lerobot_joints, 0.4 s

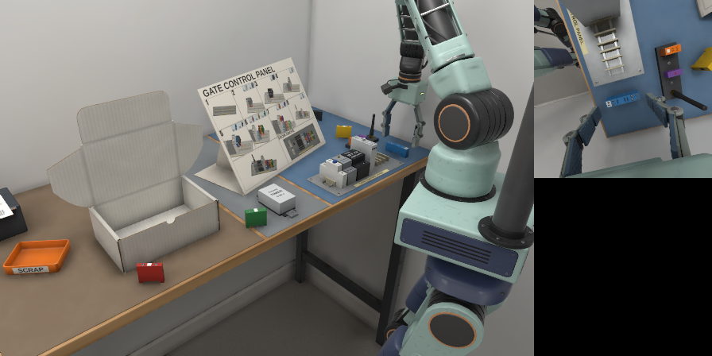R joints 29 39 -39 109 34 44 20, 265 -403 58, 0 -1 -100, 96 -29 0, 96. Torso joints 430. Base. Camera -66 886 617, 47 -73 -49, -84 -54 0
{"j1.pos": 28.7, "j2.pos": 38.7, "j3.pos": -39.4, "j4.pos": 109.2, "j5.pos": 34.2, "j6.pos": 44.3, "j7.pos": 19.8, "grip.pos": 70, "t1.pos": 429.9, "forward.pos": 0.0, "left.pos": 0.0, "turn_left.pos": 0.0}

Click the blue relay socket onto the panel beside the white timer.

{"j1.pos": 30.6, "j2.pos": 41.3, "j3.pos": -36.9, "j4.pos": 109.5, "j5.pos": 36.3, "j6.pos": 41.4, "j7.pos": 17.7, "grip.pos": 64, "t1.pos": 429.9, "forward.pos": 0.0, "left.pos": 0.1, "turn_left.pos": 0.0}
